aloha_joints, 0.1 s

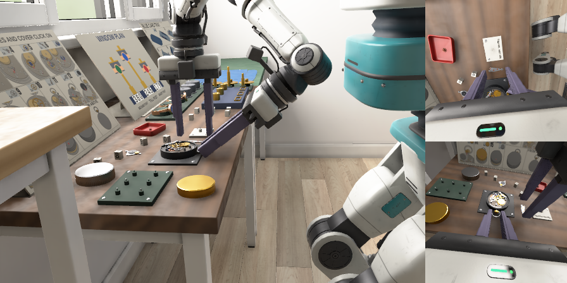R joints 91 -14 -123 106 -139 94 -44, 433 61 19, 79 -5 -62, -7 -100 0, 24. L joints 93 4 -105 77 -84 77 -22, 470 -29 30, 0 0 -100, -100 6 0, 56. Torso joints 232. Base. Camera 337 804 272, 11 -95 -31, -99 -9 -6
[1.620, 0.066, -1.826, 1.340, -1.464, 1.339, -0.379, 0.44, 1.583, -0.242, -2.141, 1.845, -2.424, 1.641, -0.763, 0.19, 0.232, 0.000, 0.000, 0.000]

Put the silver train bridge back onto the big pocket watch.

[1.608, 0.065, -1.831, 1.334, -1.470, 1.330, -0.383, 0.44, 1.583, -0.241, -2.140, 1.845, -2.424, 1.641, -0.763, 0.11, 0.232, 0.000, 0.000, 0.000]
